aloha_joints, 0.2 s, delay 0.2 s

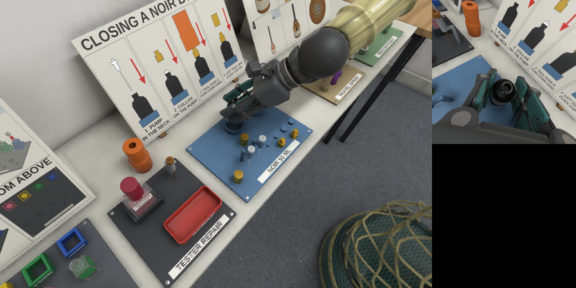R joints 113 -13 74 92 70 44 68, 592 518 79, 39 56 -73, 82 -57 0, 40. Torso joints 481. Base. Camera 241 729 524, 51 -23 -83, -44 -90 -2
[1.964, -0.235, 1.298, 1.606, 1.221, 0.769, 1.186, 0.36, 0.481, 0.000, 0.000, 0.000]

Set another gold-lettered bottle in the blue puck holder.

[1.959, -0.236, 1.293, 1.610, 1.210, 0.767, 1.197, 0.27, 0.481, 0.000, 0.000, 0.000]
